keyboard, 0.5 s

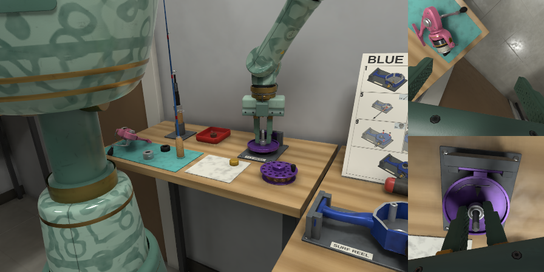R 146 311 795, -1 100 0, 96 1 -26, 20. L -360 151 911, 0 100 0, -100 0 -1, 110. Base. Camera 355, -2 34 94, 100 7 0

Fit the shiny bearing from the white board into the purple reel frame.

R> f5 x20
